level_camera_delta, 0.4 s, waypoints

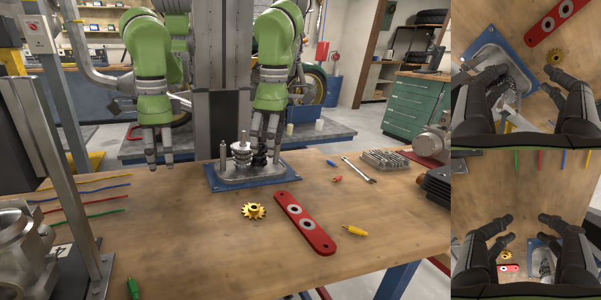R -147 242 458, 0 100 -1, -24 0 97, 40, tips 19 -28 146, 18 28 147, -18 28 146, -18 -28 147. L 104 225 503, 0 100 1, -41 1 -91, 57, tips 19 37 147, 18 -36 146, -18 -37 147, -18 37 147. Base. Camera 363, 0 43 90, 100 0 0

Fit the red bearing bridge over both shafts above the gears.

R500500500t500500500i500500500m500499500r500501500 L539539434499556500501t500500500i500500500m500500499r500500500 B500500500
